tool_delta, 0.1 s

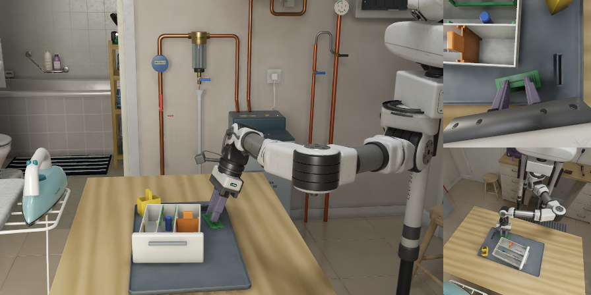R -18 578 1341, -34 93 -10, -29 0 96, 29. Camera 604, 0 28 96, 100 -1 0

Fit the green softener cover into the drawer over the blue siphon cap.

R511500477499498503494
